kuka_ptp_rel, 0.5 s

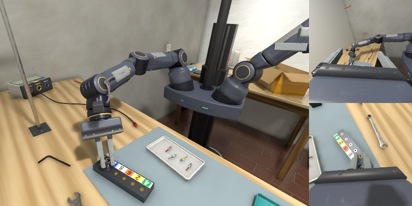R joints 5 85 55 21 136 -60 -53, 778 -45 45, 35 55 -76, 84 -54 0, 14. L joints 68 20 49 84 52 89 58, 457 280 388, 27 -96 -7, -92 -23 -32, 110. Torso joints 463. Camera 994 225 405, -77 -46 -45, -54 84 7

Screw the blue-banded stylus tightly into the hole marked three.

R: PTP_REL {A1 -0.20, A2 0.14, A3 0.13, A4 -0.55, A5 0.13, A6 -0.57, A7 -0.50}
R: GRIP(5.1)
